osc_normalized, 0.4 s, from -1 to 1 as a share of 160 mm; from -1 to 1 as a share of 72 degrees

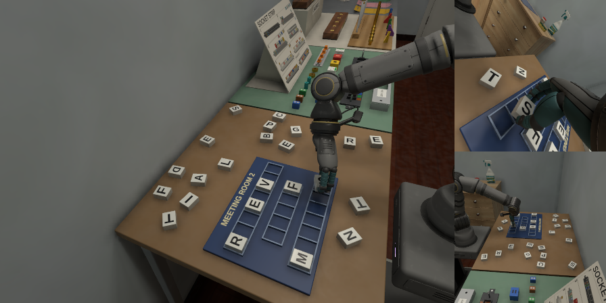R 375 89 64, 2 -2 -100, -28 96 -3, 34, tips 12 16 104, 18 63 105, 4 63 105. Base. Camera 362 580 556, 36 -67 -65, -90 -43 -6

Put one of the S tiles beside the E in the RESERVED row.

[0.430, 0.386, 0.000, -0.009, -0.009, -0.415, 0.52, 0.000, 0.019, -0.006, 0.000, -0.007, -0.006, -0.001, -0.007, -0.001, 0.000, 0.000, 0.000]
